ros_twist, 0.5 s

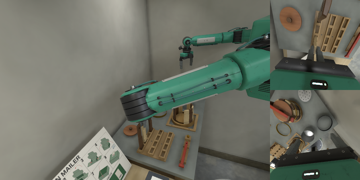R 662 -347 342, 0 -1 -100, -22 -97 1, 110. L 574 318 160, 1 0 -100, -94 -35 -1, 10. Base. Camera 26 809 770, 69 -58 -44, -68 -72 -11

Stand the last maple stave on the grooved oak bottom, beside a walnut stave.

right_twist: {linear: {x: 0.000, y: 0.000, z: 0.000}, angular: {x: 0.00, y: 0.00, z: 0.00}}
right_gripper: {position: 0.110}
left_twist: {linear: {x: -0.033, y: -0.164, z: 0.087}, angular: {x: 0.00, y: 0.01, z: -1.16}}
left_gripper: {position: 0.000}
cmd_vel: {linear: {x: 0.000, y: 0.000}, angular: {z: 0.000}}
